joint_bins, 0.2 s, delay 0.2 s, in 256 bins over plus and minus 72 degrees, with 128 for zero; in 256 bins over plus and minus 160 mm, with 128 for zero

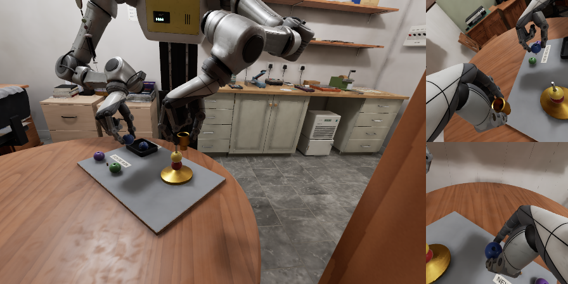R joints 11 32 -57 117 -13 -72 103, 507 -106 129, 18 38 -91, 91 -42 0, 18, tips 14 25 134, 17 70 135, 7 48 72, -11 44 63. L joints 51 38 -54 90 82 -60 -33, 656 85 206, 0 0 -100, -14 99 0, 22, tips 15 -31 134, 25 -70 135, 7 -68 136, -11 -47 60. Torso joints 857. Base. Camera 1071 120 392, -90 8 -43, 5 100 6

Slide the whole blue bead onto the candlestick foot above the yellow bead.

136 123 126 127 133 125 123 7 128 128 128 128 128 128 128 128 127 128 128 128 128 128 128 128 128 128 128 16 128 128 128 128 128 128 128 128 128 128 128 128 129 128 128 128
